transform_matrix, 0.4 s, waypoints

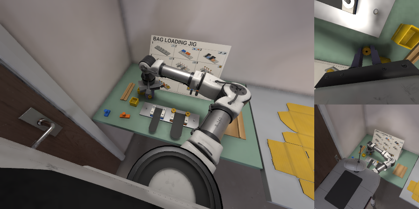R 667 188 836, 0 1 -100, -50 87 1, 23. Base. Camera 241 20 1375, 57 16 -81, 27 -96 0
matrix: -0.866 -0.500 -0.004 0.667 -0.500 0.866 0.008 0.188 0.000 0.009 -1.000 0.836; gripper: 0.023
base: 0.000 0.000 0.000

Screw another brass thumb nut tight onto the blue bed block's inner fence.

matrix: -0.824 -0.567 -0.007 0.663 -0.567 0.824 0.008 0.184 0.001 0.010 -1.000 0.904; gripper: 0.000
